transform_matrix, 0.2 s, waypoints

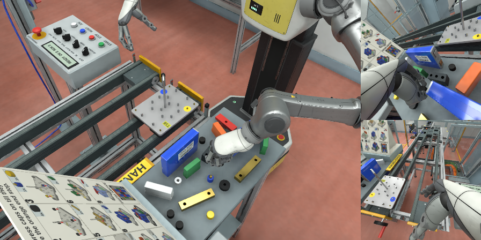R 564 -228 173, -26 46 -85, 96 -1 -29, 104, tips 9 -10 133, 25 112 135, 7 113 135, -11 113 131. L 658 305 57, 0 0 -100, -86 50 0, 12, tips 16 -36 134, 26 -63 136, 7 -66 135, -11 -44 65. Base. Camera 1049 573 815, -41 -48 -78, -77 64 0
right matrix: 0.148 0.955 -0.255 0.564 0.886 -0.014 0.463 -0.228 0.439 -0.295 -0.849 0.173; gripper: 0.104; thumb: 0.009 -0.010 0.133; index: 0.025 0.112 0.135; middle: 0.007 0.113 0.135; ring: -0.011 0.113 0.131
left matrix: -0.502 -0.865 -0.003 0.658 -0.865 0.502 0.001 0.305 0.001 0.003 -1.000 0.057; gripper: 0.012; thumb: 0.016 -0.036 0.134; index: 0.026 -0.063 0.136; middle: 0.007 -0.066 0.135; ring: -0.011 -0.044 0.065
base: 0.000 0.000 0.000

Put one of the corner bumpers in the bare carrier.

left matrix: -0.479 -0.878 -0.004 0.665 -0.878 0.479 0.001 0.284 0.001 0.004 -1.000 0.099; gripper: 0.000; thumb: 0.018 -0.053 0.129; index: 0.024 -0.054 0.133; middle: 0.006 -0.059 0.132; ring: -0.011 -0.045 0.062
